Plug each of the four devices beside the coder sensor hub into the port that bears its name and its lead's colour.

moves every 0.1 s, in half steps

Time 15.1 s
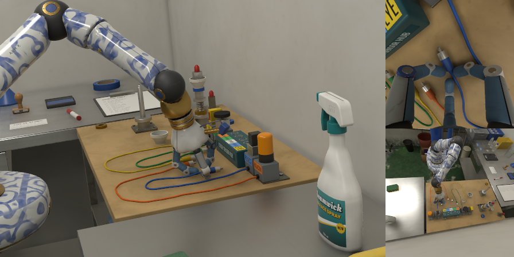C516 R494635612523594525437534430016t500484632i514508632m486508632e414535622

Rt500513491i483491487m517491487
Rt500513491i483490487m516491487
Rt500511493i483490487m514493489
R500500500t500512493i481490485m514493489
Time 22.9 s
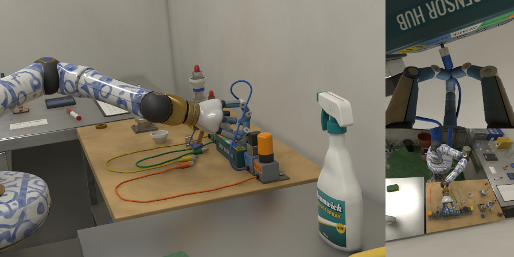C516 R526611632589532531500429571000t500493630i510506631m497504629e398572647

R500502500500500503500
R500506500499500504500e504478496
R500510500497500506500e507470493
R500512500497500508500e509470492
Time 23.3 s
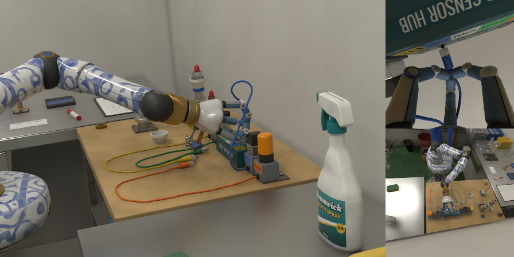C516 R526612632588535531502430572000t500493630i510506631m497504629e399569646

R501514499497500508500e509474492
R500516500496500507500e507478493
R500516500e506484494
R500514500500500503500e506486494
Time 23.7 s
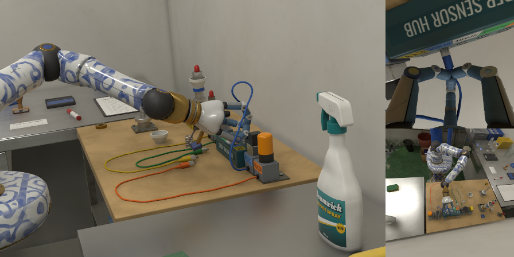C516 R526613632587538530505431573000t500494630i510506631m497504629e401563645

hold
hold
R500506500
R500502500
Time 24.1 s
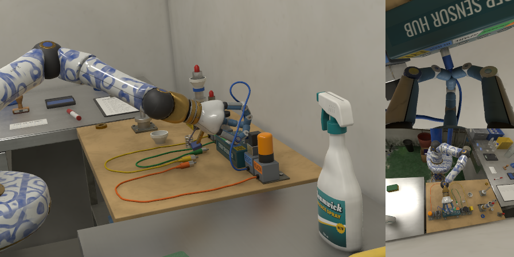C516 R526613632587539531505431572000t500494630i510506632m497504629e401562644

R500498500
R500496500
hold
R500496500
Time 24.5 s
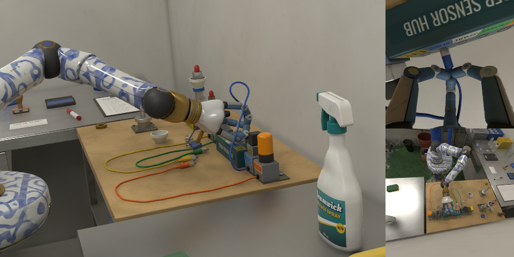C516 R526613632587539531505431573000t500493630i510506632m497504630e401561644

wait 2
R499498499t500515489m516489482
R499500499t500511492i480489484m512491487
Rt500500498i492496494m500498497
Rt500492502i502501500m490504502
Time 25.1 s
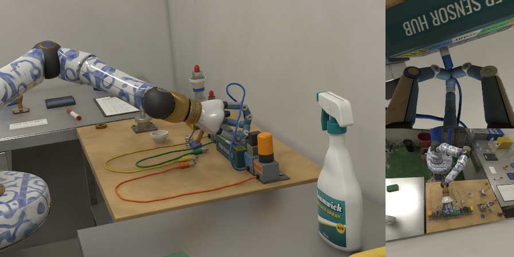C516 R526613632587539531505431573000t500492630i511506632m497503630e401562644

Rt500491503i503503501m489505503
Rt500492502i504503501m489506503
R500500500t500497501m492506503
Rt500498500m494504501
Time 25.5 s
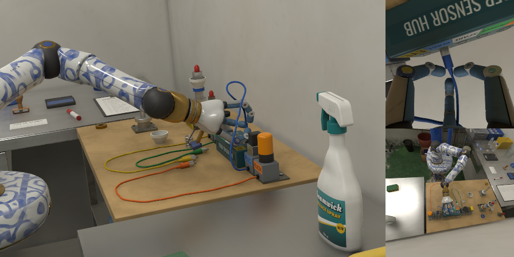C516 R526613632587539531505431573018t500483633i514509633m485508633e401562644

R496498499m498501500
R493496499i501500500m501500500
hold
hold
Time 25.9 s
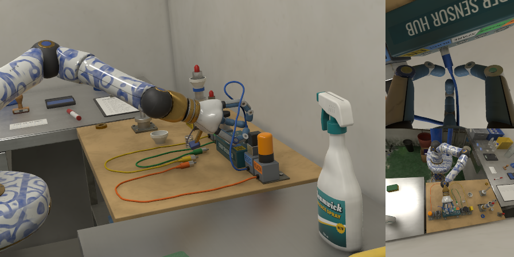C516 R525613632587539531505431573020t500482633i515509633m483509633e400561644

hold
R482492493501500501500
R462484487504502504500e475466503
R438474480508504509500e462442498
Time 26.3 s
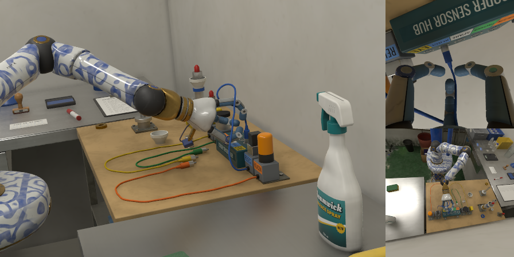C516 R519611630586540531507430571020t500482633i516509633m484509633e398558645

R417466476514506514500e448422493
R402462476520510520500e435402483
R400464479524514524500e432392469
R400470481528516528500m500500499e429386452
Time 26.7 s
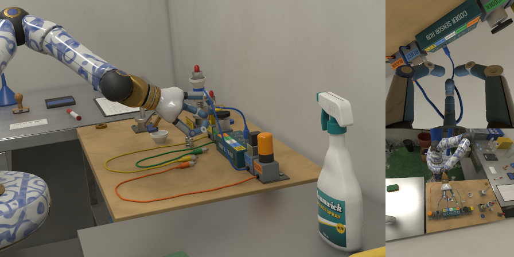C516 R498603625583548530524422558020t500482633i516509633m484509633e384539641

R400474487531520531500e428382431
R402474490532522535500
R402476493534524537500
R408482496532528538500e442394366
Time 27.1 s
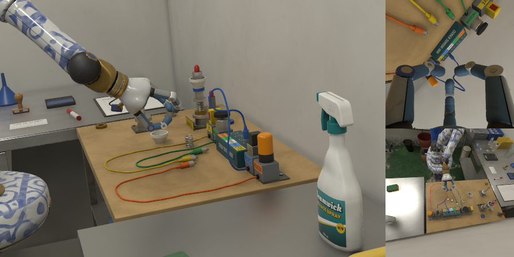C516 R479598624575558531548419535020t500482633i516509633m484509632e369514624

R415484500530530538500e457402340
R429488500527526533500e479426346
R445492501521522527500e496452368
R453494504517520525500e502470388
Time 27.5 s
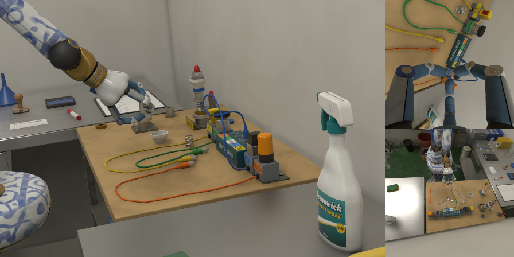C516 R462596624565570530572431505020t500482633i516509633m484509632e363498593

R466496503513516518500e504482419
R479498501508512511500e507490448
R484498501506508508500e506494463
R486496503507506507500e503496466
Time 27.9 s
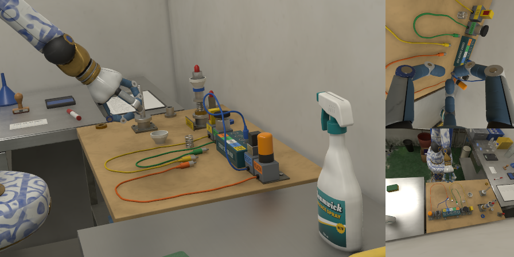C516 R457595624561574530578438494020t500482633i516509633m484509632e364495580

R484496501507508507500e504498467
R484500501506508508500e503498472
R483498503506508508500e501498476
R486498503504508507500
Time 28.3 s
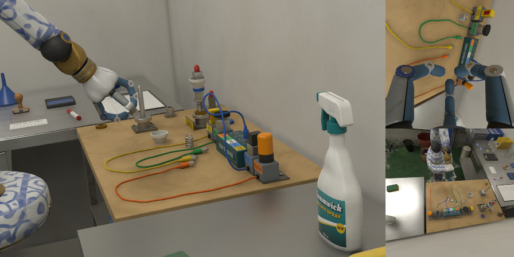C516 R453595624558576530581443487020t500482633i516509633m484509632e364495574

R492498500501504504500
hold
hold
hold
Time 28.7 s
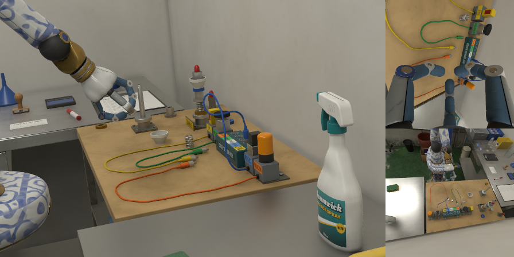C516 R453595624558576529582444486020t500482633i516509633m484509632e364495573

R510504507503508506500
R523510517506516511500
R537516528508528517500
R548520534510538521500
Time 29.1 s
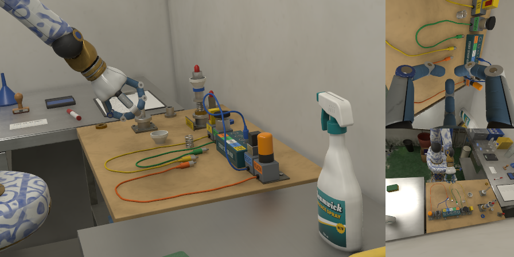C516 R459598628554581524583453470020t500482633i516509633m484509632e372495576

R554524537510544521500
R556528540511546523500
R558530541510548521500
R558532541508550520500
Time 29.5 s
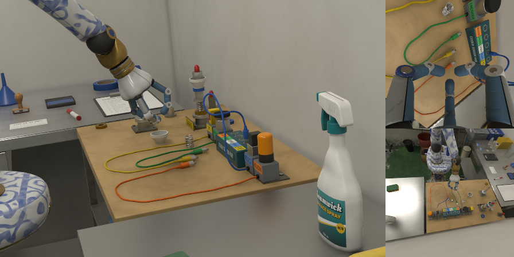C516 R471605637546588512573470439020t500482633i516509633m484509632e391500584

R556536540506550517500
R556540540506550514500
R554544537506548511500
R548546534504544510500
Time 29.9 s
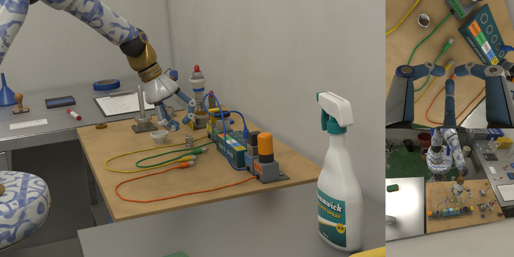C516 R482614645537593500548481415020t500482633i516509633m484509632e408511595

R537546526501534507500e552554535
R527544518501524504500
R516536510501514501500
R506526506
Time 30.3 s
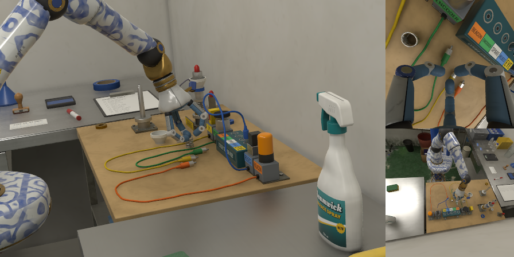C516 R487623648533594495534483408020t500482633i516509633m484509632e417521602

R501512501501500499500
R500502500
hold
hold
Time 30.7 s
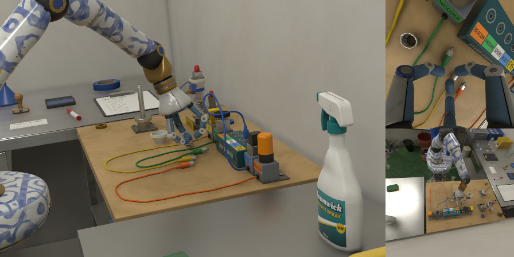C516 R488624648534594495534483408020t500482633i516509633m484509632e417522602

R499516499
R499532496500502500500
R499538496
R497536497
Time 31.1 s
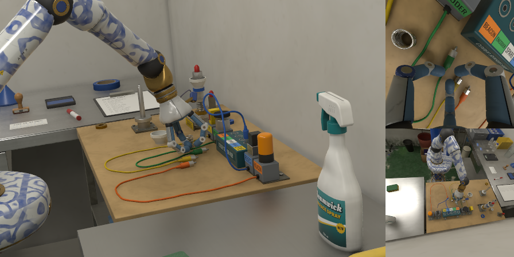C516 R487631648534594495534483407020t500482633i516509633m484509632e419524604

R499528499
R499520499
R500514500
R500508500
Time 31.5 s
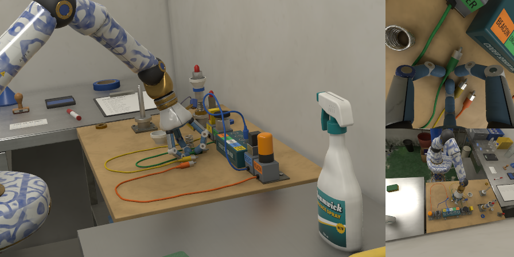C516 R487635648534594495534483407019t500483632i516509633m485509632e420526605

Rm500500501
Rt500499501
Rt500501501i497499500m501499501
Rt500502499i495497497m503498498
R501506499t500509495i486492490m512492492
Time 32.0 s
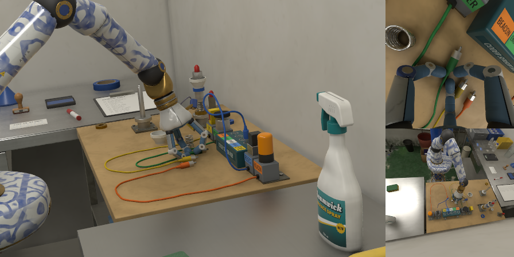C516 R487635648534594495534483407014t500485631i512507631m487508631e420526605

Rt500515490i480489483m519488484
Rm516490487
Rt500509496i491492493m509495494
Rt500505498i496495497m505498498
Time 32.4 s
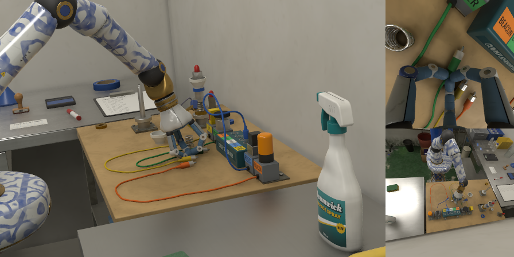C516 R487636647534594495534483407002t500489629i506506628m493504627e420527605

Rt500505498i496495497
Rt500506498i495494497m505497498
Rm506497497
Rt500507497i493493495m507496496
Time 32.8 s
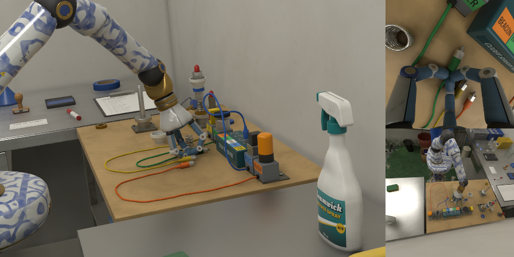C516 R487635647534594495534483407003t500489630i505506630m493505629e420527605

Rt500510495i491491492m510494493
R500494500t500511493i489490489m512493490
R500486500t500513491i486489487m514491488
R500474500t500513492i487489488m514492489
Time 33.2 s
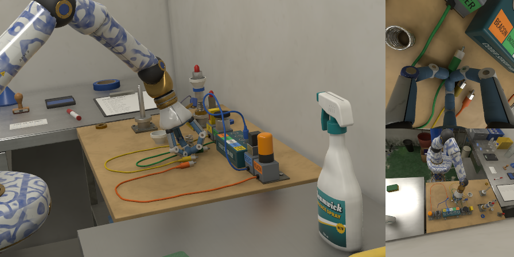C516 R487634648534594495534483407002t500490631i505506630m493504629e420526605

R500466500t500509495i492492493m509494494
R501464499t500508496i494493494m508496495
R500466500
R499478501i493492493m508495494
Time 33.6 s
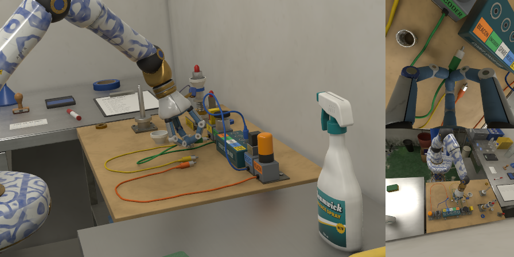C516 R487626648534594495534483407002t500490632i505507631m493504630e418523602

hold
hold
hold
R504488487506508497500
R509474472511518494500e482474484
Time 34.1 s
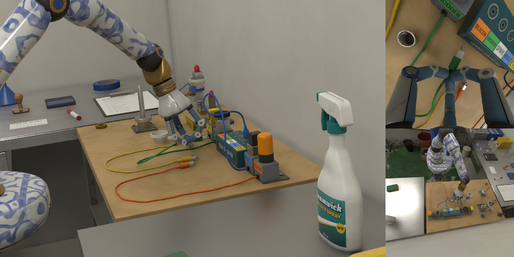C516 R487625647535594496532484406002t500490632i505507631m493504630e417521601

R511460455520532492500e476464467
R514452449527542490500e475460452
R517450446534548489500e472460452
R517452452538552490500e470462453
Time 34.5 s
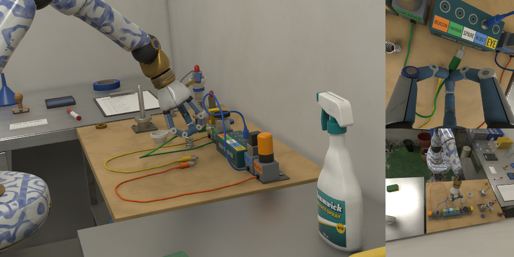C516 R491615636541591503502502400002t500490632i505507631m493504630e411513593

R516456459540552492500t500510493i491491491m511494492e475470455
R516462465541552493500t500512492i489490489m513492490e476476462
R516466470544552493500t500514490i487488486m515491487e479480467
R516470476545552494500t500515489i485487484m517490485e480482472
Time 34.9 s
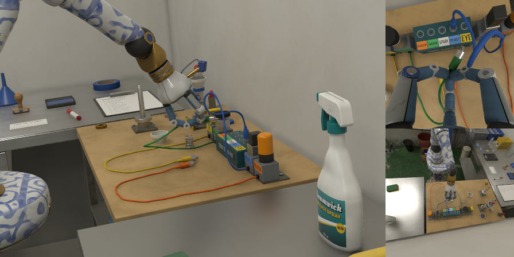C516 R494606629550586513465534413001t500490632i504507631m493504630e406507584

R514476480547550496500t500517487i483486481m519489482e484488476
R516478484548550497500t500518486i482486480m519489481e487490479
R514482489550548499500e490492484
R513484493551546500500i482485480m520489481e490494493
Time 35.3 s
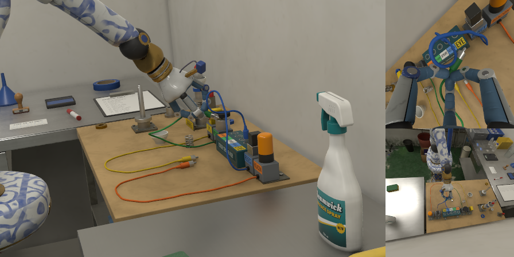C516 R498601626559578523440561448001t500490632i504507631m493504630e403505579

R516488496552544502500
R516490501554544503500
R516490504554542506500
R517494506555540507500e500502520
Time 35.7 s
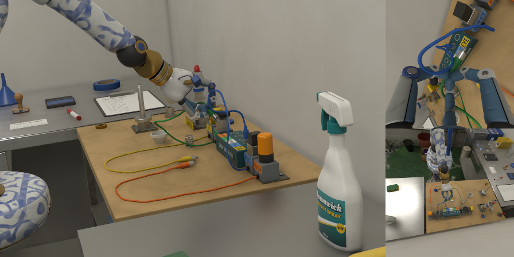C516 R501599626566568532428570497001t500490632i504507631m493504630e402505580

R518498507558540507500
R517500517557538509500
R518502518558536510500e517514520
R521504521559534511500
